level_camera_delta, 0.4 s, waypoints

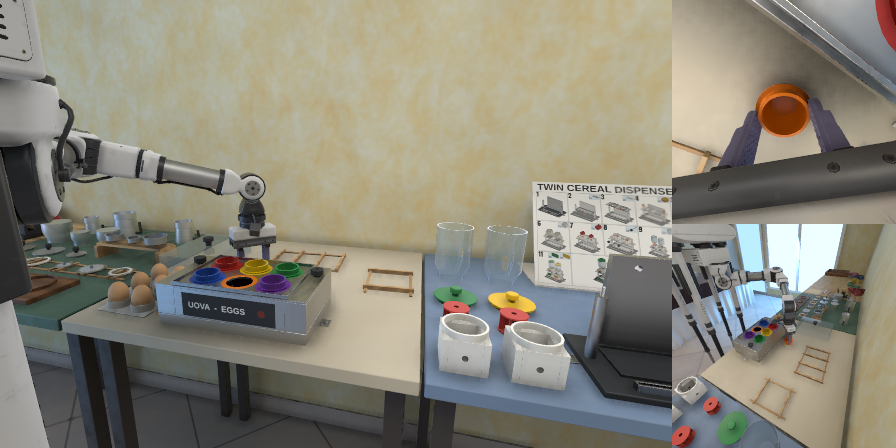R -213 335 858, 0 100 0, -86 0 -52, 52. Base. Camera 370, 0 23 97, 100 -1 0

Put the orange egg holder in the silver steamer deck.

R500490500500499500494 B501500500
